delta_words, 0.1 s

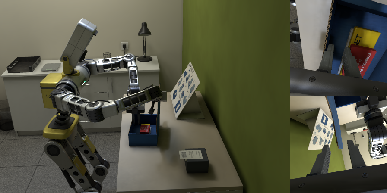R 42 746 1605, 7 53 85, -100 -1 9, 35. L -84 989 1793, 0 100 0, 100 0 -9, 20. Base. Camera 1059, -1 41 91, 100 3 0

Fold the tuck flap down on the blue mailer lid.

R right 5 down 27 away 42 tipaway 0 close 2 L right 0 B500500500
